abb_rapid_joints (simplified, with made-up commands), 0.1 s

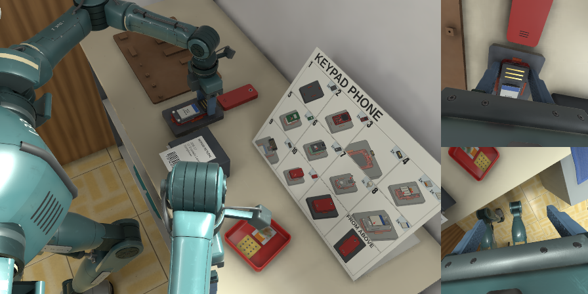R joints 94 45 -64 115 -74 115 -106, 374 -182 220, 0 0 -100, 0 -100 0, 110. L joints 84 59 -87 97 87 -88 54, 472 316 34, 0 0 -100, 28 -96 0, 53. Torso joints 255. Base. Camera 348 -430 841, 13 58 -80, 98 -21 0
T_ROB_R: MoveAbsJ [94.3,45.1,-63.8,114.5,-74.0,115.0,-106.3], v10, fine, tool0;
T_ROB_R: g_MoveTo 110.0;
T_ROB_L: MoveAbsJ [84.1,59.3,-87.2,97.4,86.9,-88.2,54.5], v10, fine, tool0;
T_ROB_L: g_MoveTo 52.6;
Set_torso [254.8];
Set_base [0.0,0.0,0.0];

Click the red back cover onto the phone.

T_ROB_L: MoveAbsJ [85.8,58.9,-86.1,96.8,88.1,-90.7,54.1], v100, fine, tool0;
T_ROB_L: g_MoveTo 61.6;
